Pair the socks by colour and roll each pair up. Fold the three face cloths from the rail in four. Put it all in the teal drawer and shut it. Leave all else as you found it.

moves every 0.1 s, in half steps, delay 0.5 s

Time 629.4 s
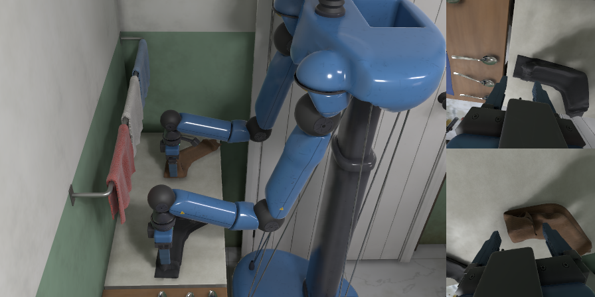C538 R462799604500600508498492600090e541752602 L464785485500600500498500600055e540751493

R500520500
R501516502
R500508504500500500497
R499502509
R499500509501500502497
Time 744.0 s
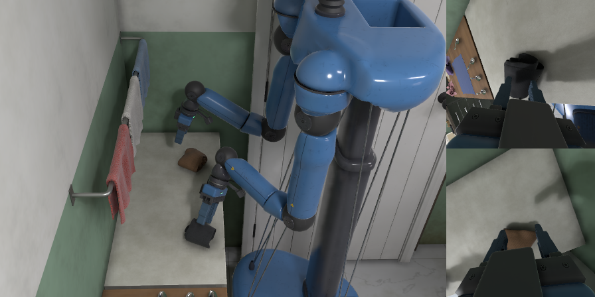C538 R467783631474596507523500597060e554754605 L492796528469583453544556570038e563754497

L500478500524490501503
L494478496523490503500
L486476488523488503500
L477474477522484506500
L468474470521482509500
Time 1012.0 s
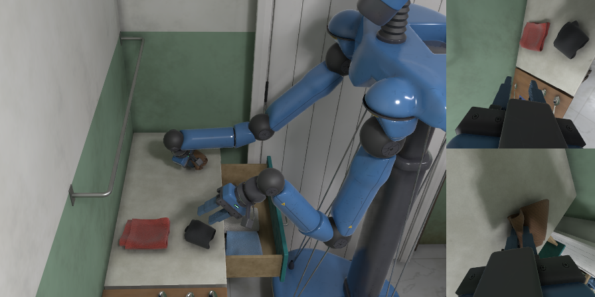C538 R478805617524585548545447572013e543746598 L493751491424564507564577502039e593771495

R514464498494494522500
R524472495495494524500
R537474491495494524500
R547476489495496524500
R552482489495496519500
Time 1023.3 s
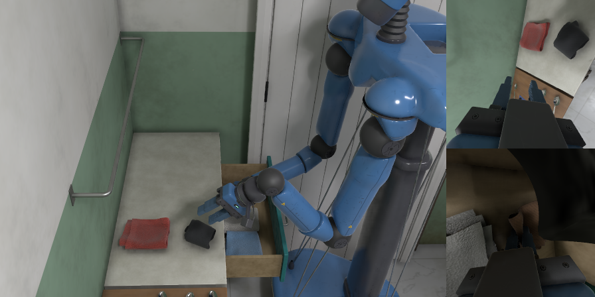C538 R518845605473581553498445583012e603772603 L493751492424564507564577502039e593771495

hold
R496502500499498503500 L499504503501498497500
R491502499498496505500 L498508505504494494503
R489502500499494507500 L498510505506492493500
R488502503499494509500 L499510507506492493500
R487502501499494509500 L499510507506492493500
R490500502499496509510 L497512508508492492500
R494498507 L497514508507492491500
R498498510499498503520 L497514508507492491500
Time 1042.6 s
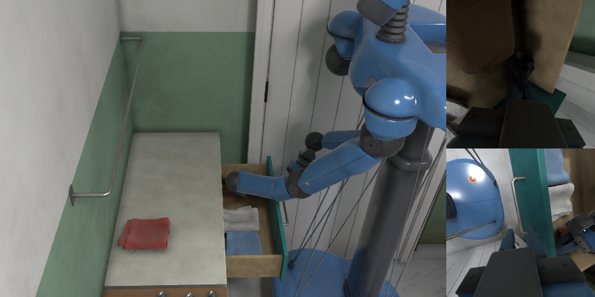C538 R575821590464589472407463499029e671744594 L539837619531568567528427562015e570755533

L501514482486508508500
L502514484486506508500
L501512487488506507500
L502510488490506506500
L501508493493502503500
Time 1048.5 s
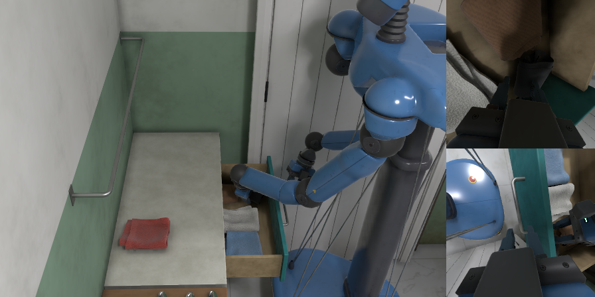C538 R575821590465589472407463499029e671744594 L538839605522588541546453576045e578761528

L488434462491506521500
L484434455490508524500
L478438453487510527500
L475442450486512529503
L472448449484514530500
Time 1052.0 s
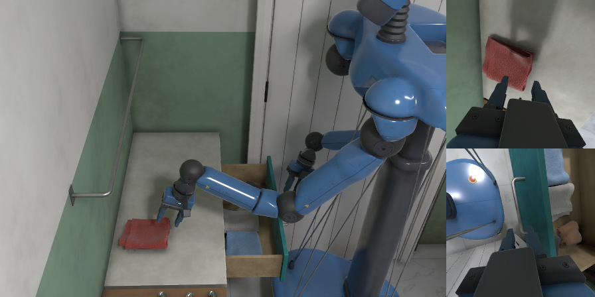C538 R575821590464589472407463499029e671744594 L462791523464593499593536502051e559756507

L489534500501500491500
L492528501500500494500
L494522502500500496496
L496512502500500500500
L494502500500500504500
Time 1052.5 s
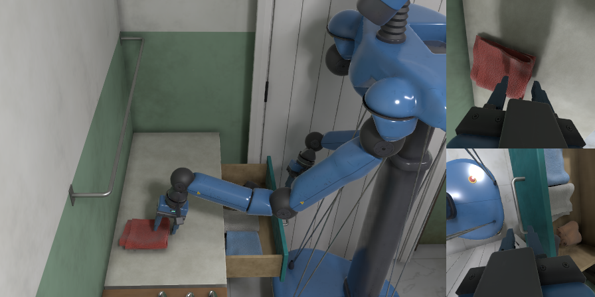C538 R575821590464589472407463499029e671744594 L459801523472596499596528502051e554753508

L494502500500500504500
L491502499500500506500
L494502500500500506496
L493502499499500509500
L494502500500500511496
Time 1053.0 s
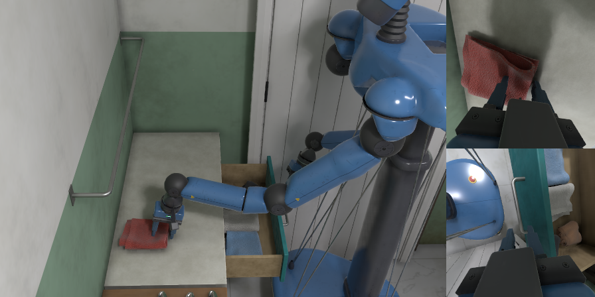C538 R575821590464589472407463499029e671744594 L457806523475597499597525502051e549749508

L494504500500500511500
L491502499500500511496
L489504500499500513500
L491502499500500515496
L494504500502500514500
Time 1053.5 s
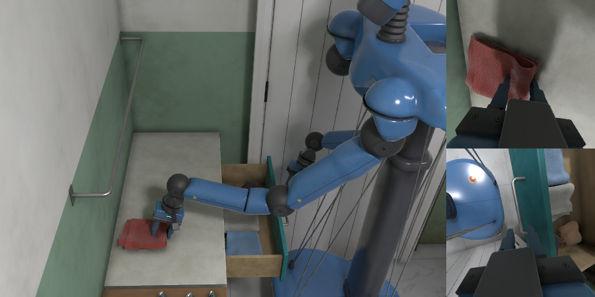C538 R575821590464589472407463499029e671744594 L455806523469595499595531502040e551751508

L493504499499500509496
hold
L496504500501500502496
hold
L500502500500500500496
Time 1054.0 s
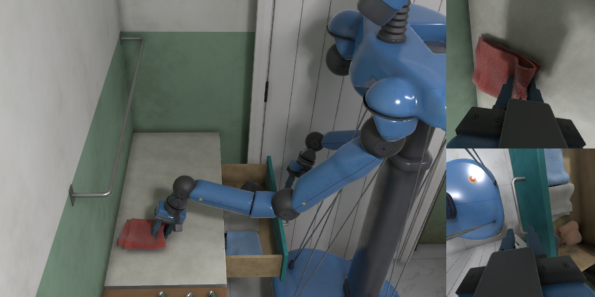C538 R575821590464589472407463499029e671744594 L454806523459591499591541502033e556754508

hold
L500502500500500500496
hold
L502502499500500500496
hold
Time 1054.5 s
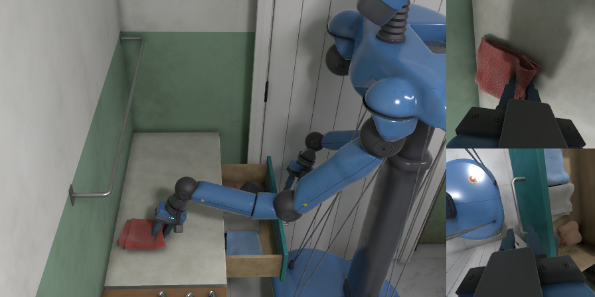C538 R575821590464589472407463499029e671744594 L453806523456590499590544502022e557755507

L500502500499500498496
hold
hold
hold
L502502499500500500496
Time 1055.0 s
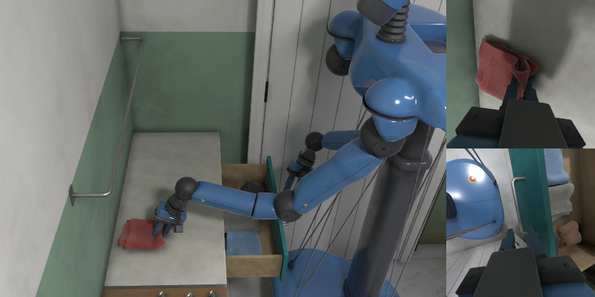C538 R575821590464589472407463499029e671744594 L453806523455589499589545502018e557755507

hold
L502502499499500498505
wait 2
L500492500
L502478499501500497500
L502466499
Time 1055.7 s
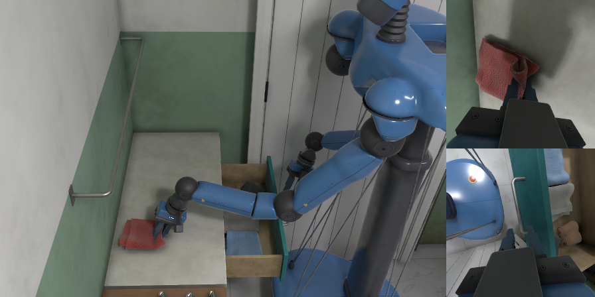C538 R575821590464589472407463499029e671744594 L453806523455589499589545502016e557755507

L502458499
L503454501500500500505
L503456501499500498500
L500464500
L500472500
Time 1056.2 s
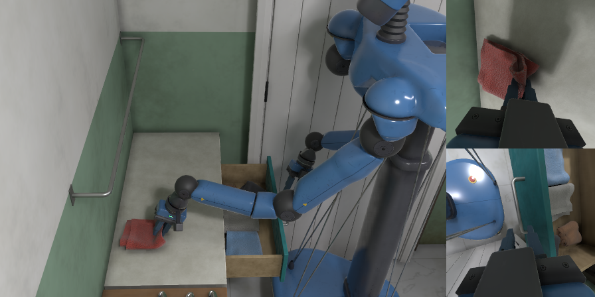C538 R575821590464589472407463499029e671744594 L453804523456590499590544502015e557755507

hold
L502496499
hold
hold
hold
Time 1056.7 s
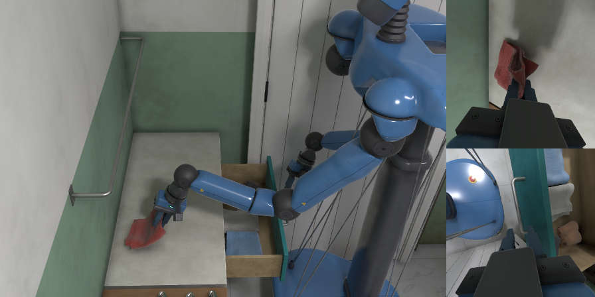C538 R575821590464589472407463499029e671744594 L454793523457591499590543502014e556754508

hold
L503482501
L507464501502498499500
L511448500502496499500
L513442499502496499500
L513442501503496501500
L513446501503494501500
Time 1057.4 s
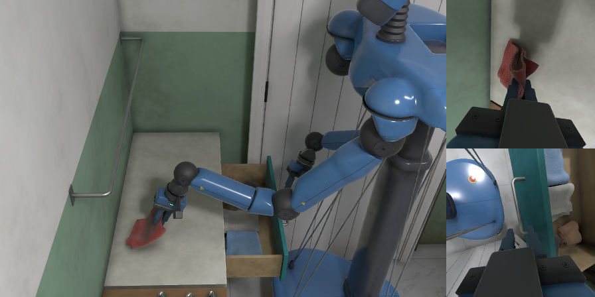C538 R575821590464589472407463499029e671744594 L454791523458591499591542502014e555754508

L518456501504492498500
L520468502504492498500
L529484501504490500500
L538492502505486502500
L549496504505484502500
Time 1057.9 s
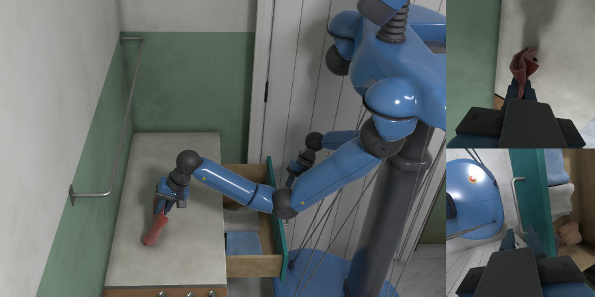C538 R575821590464589472407463499029e671744594 L457778523457591499590542505014e555753508

L560496503506480504500
L569498504508476503500
L574498506508474503500
L577498507509472505500
L578500507509470505500
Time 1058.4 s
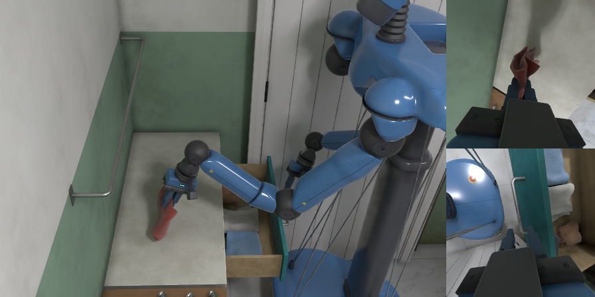C538 R575821590465589472407463499029e671744594 L464771524457590499589543515014e558755508

L576500505510470504500
L571500505511472506500
L571502505509472507500
L571502505509472507500
L574504506512472508500
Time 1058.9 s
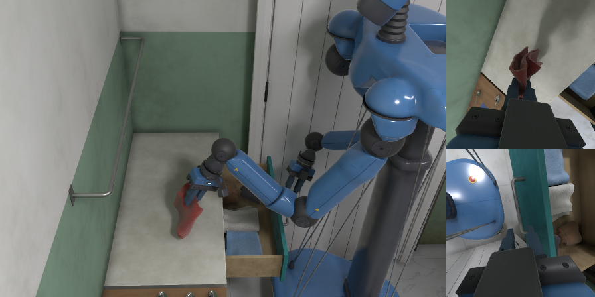C538 R575821590465589472407463499029e671744594 L483770525454589495581545537014e572764508

L577508507512470508505
L576510505510470509500
L572510507511470511500
L565512506513470510500
L556514505512470508500
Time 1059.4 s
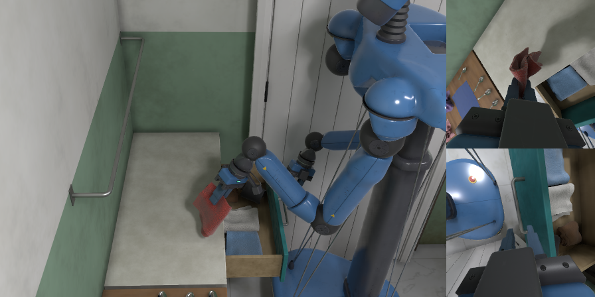C538 R575821590465589472407463499029e671744594 L503770526450586490565545561014e589769506

L543516504513472505500
L529518503512474502500
L519524503511474500500
L510530502509474496500
L505540502510474492500
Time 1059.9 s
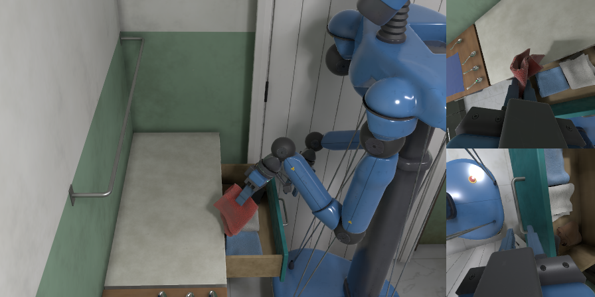C538 R575821590464589472407463499029e671744594 L523773528445582485541542581013e606772499

L505548502511474489500
L505556502508474488500
L504558500507476486500
L503556501507478486500
L503552501507478486500
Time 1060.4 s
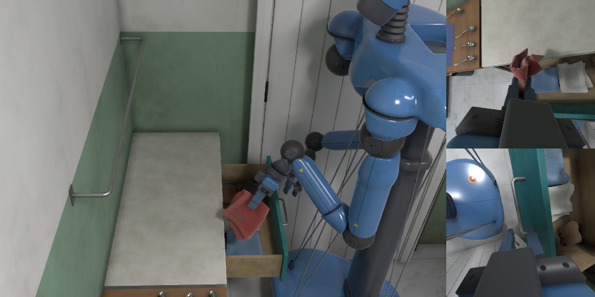C538 R575821590464589472407463499029e671744594 L531779529449583480518534592013e611772495

L503542501506482489500
L503532501503486492500
L501518502502492495500
hold
hold
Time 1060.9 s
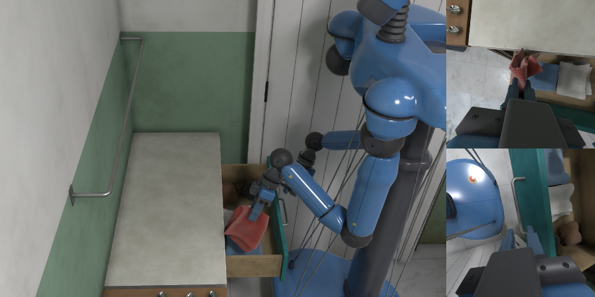C538 R575821590464589472407463499029e671744594 L532794529464590476500526597013e609772496

hold
L502500499501498502500
hold
hold
hold
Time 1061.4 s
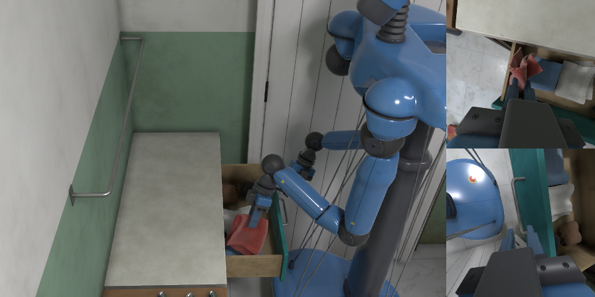C538 R575821590464589472407463499029e671744594 L532801530473593475492523597013e607772498

hold
hold
hold
hold
hold
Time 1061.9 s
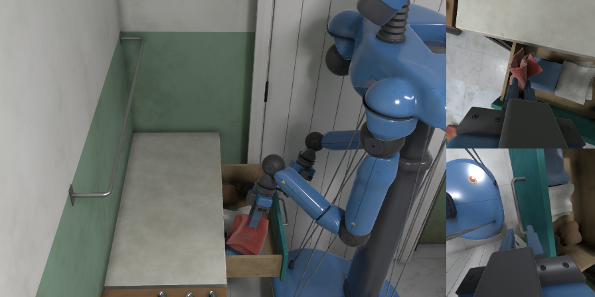C538 R575821590464589472407463499029e671744594 L532801530473593476491523597013e608772497

hold
hold
L498510501493500494500
L498522501485502491500
L499530503481502486500
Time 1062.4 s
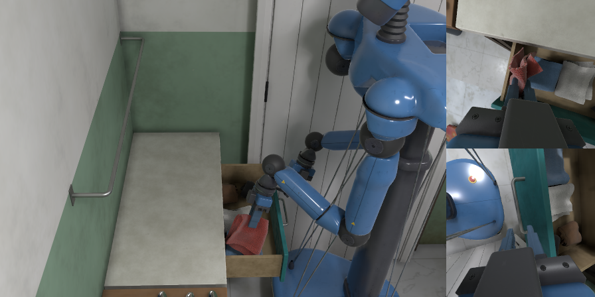C538 R575821590464589472407463499029e671744594 L532801530473593476491523597013e608772497

L499534503481502484500
L497534503481500484500
L499532503481498486500
L498528510483498490500
L497526519485496491500
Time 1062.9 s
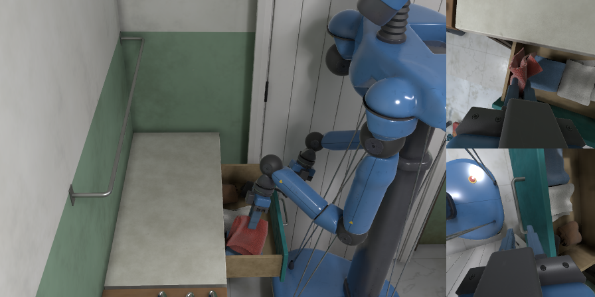C538 R575821590464589472407463499029e671744594 L532804530476593471493528596013e606772499

L494526528488496492500
L493526535491496493500
L494524539492496492500
L497522540494496492500
L496520538495496493500
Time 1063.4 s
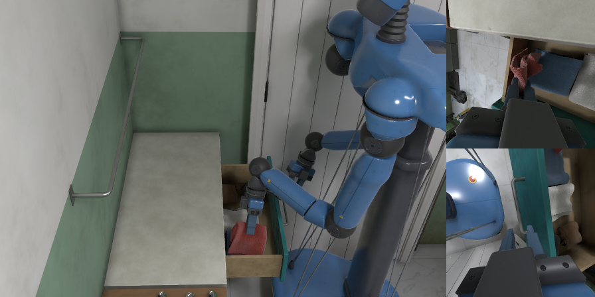C538 R575821590464589472407463499029e671744594 L532813531488588455498545589013e598771506

L497518534
L499510520499498498500
hold
hold
hold
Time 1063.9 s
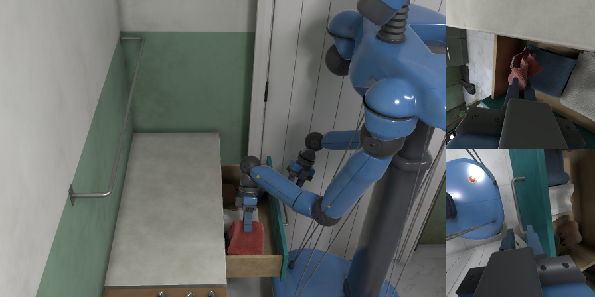C538 R575821590464589472407463499029e671744594 L530820541497585447498553585013e589768516

hold
L500500500497500499500
L500504504
L498516516
L496528528499500498500
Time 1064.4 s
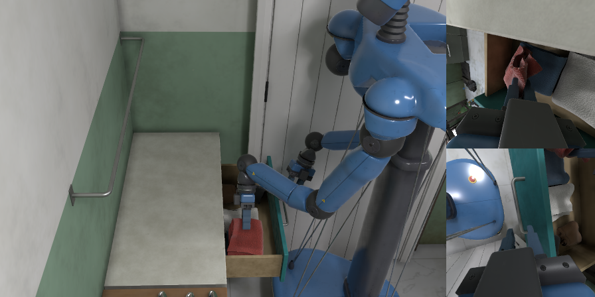C538 R575821590464589472407463499029e671744594 L530822545499584446498554584013e586766520

L496536532
L498536531
L499534524502498499500
L499532518
L498528516502500499500
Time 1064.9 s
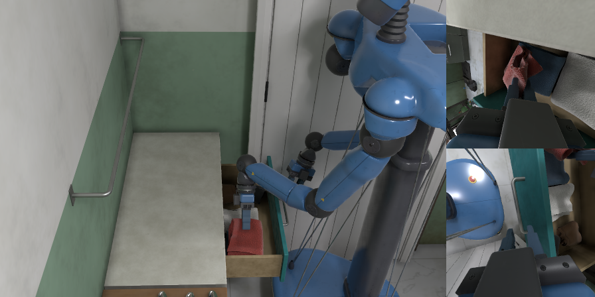C538 R575821590464589472407463499029e671744594 L530824547500584445498555584013e585765522

L499526513
L500522511503500501500
L499516509
hold
hold
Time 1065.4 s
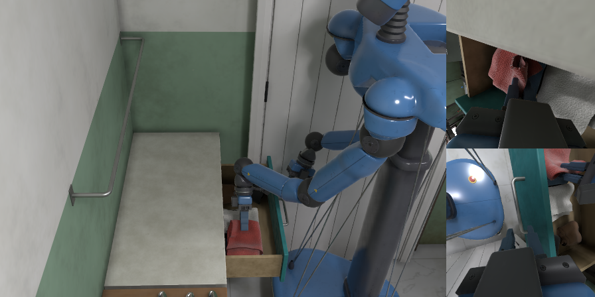C538 R575821590464589472407463499029e671744594 L529834554501584445498555584013e579761529

hold
L500498496500500500510
L500498494500500500509
L500498494
L501498491500500500513
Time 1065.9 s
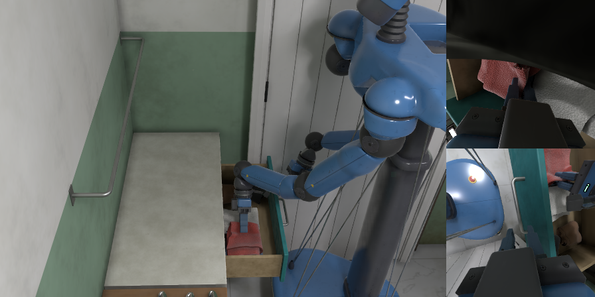C538 R575821590464589472407463499029e671744594 L529839556501585447498553585013e577759532

L501498491
L500496494500500500506
L499494503
L501490513502500499500
L500486522
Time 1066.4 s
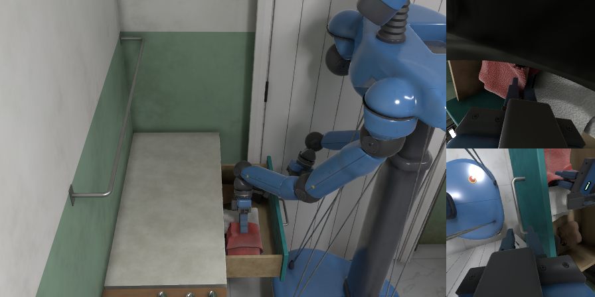C538 R575821590464589472407463499029e671744594 L529838556501585447498553585013e578759531

L498484527503500501500
L499482529503500501500
L501480528504500500503
L501476523504500500500
L500472522504500500504
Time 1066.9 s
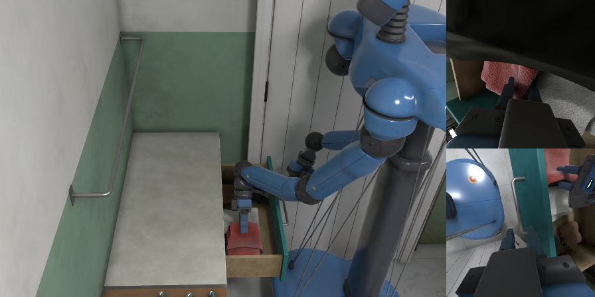C538 R575821590464589472407463499029e671744594 L529837555501585447498553585028e578760530

L501466519507502501500
L501462517509502505500
L502458514509502505500
L502454510509504507500
L502452504510504509500
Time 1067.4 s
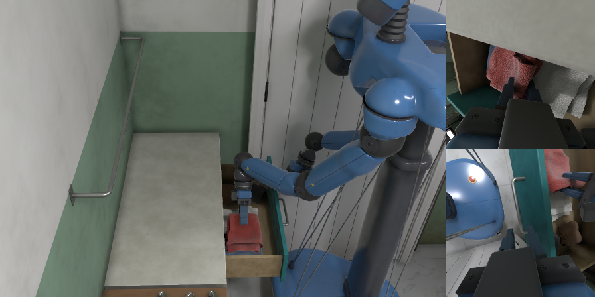C538 R575821590464589472407463499029e671744594 L529832563501587450498550587031e578758533

L501450497512502512503
L501446487513502516500
L501444476514500518500
L501446467513498521500
L502450462513500521500
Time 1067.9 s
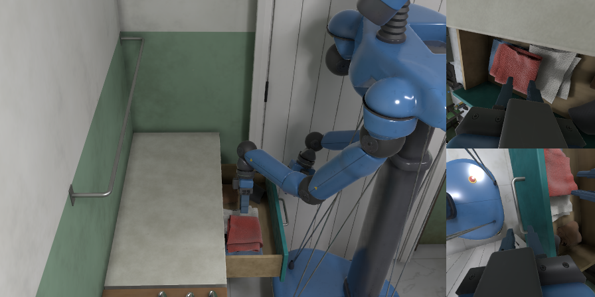C538 R575821590464589472407463499029e671744594 L529821567496590457498543590032e582761530

L501456456512500519500
L499464451511500515500
L500472444508502510500
L500478433508502508500
L500482422507502506500
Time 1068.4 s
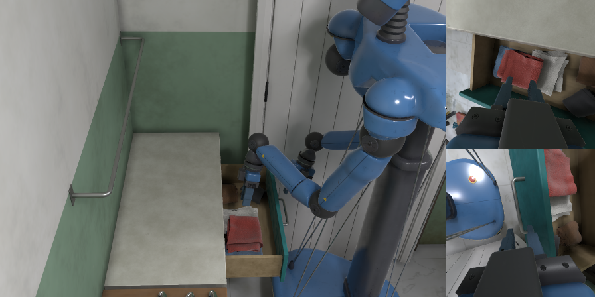C538 R575821590464589472407463499029e671744594 L529806563481593469493530595035e590767520

L501482413507504506503
L500482405507504506500
L500484400505502507500
L499486399504500505500
L500488400504502505500
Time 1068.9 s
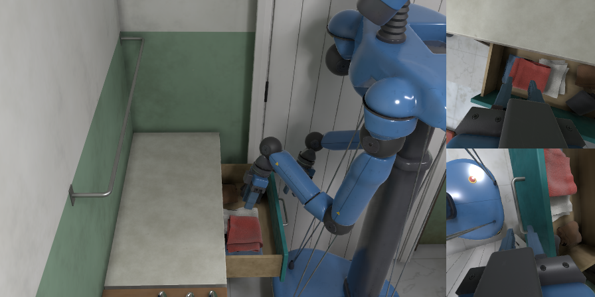C538 R575821590464589472407463499029e671744594 L530797548469593480492519598035e599771506

L500488400504502505500
L501490402503502503500
L499492409503500503500
L499492418502500504503
L498492432502500504500
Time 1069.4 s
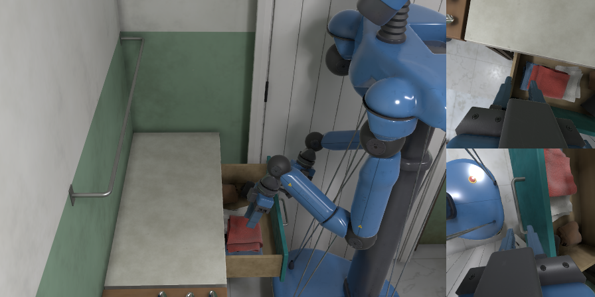C538 R575821590464589472407463499029e671744594 L530792522464592487493512599038e613772494

L499494446
L499496470501500502500
hold
L500500500
hold
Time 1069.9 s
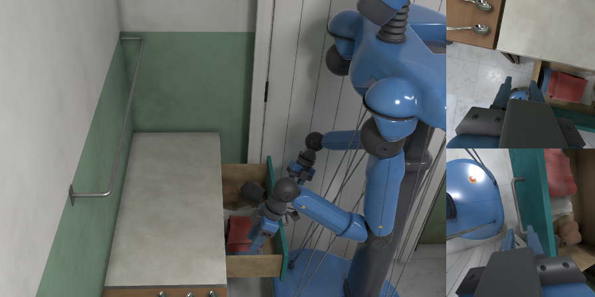C538 R575821590464589472407463499029e671744594 L530789497460591491495507600038e624771495

hold
hold
R495510493498498501500
R492520486494498502497
R488528481493498505500
R488532477493496505500
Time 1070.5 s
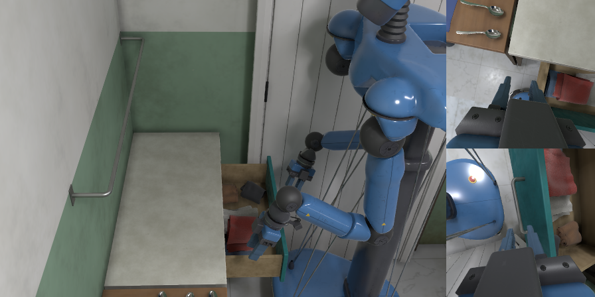C538 R575821590464589472407463499029e671744594 L530789490459591492495506600041e625771497

R488534477493496505500
R486532477493498505500
R490528480495498504500
R491522484494498502500
R496512491
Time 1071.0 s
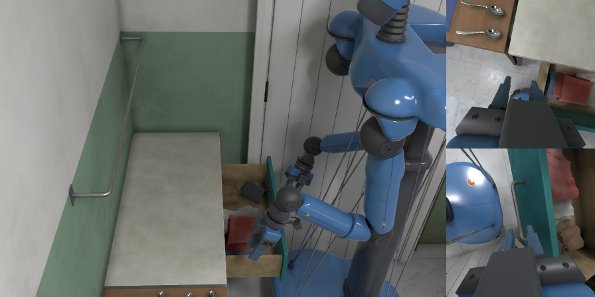C538 R573826587463587468408460498029e669746599 L530789490459591492495506600041e625771497

hold
hold
R500498500501500502491
hold
hold
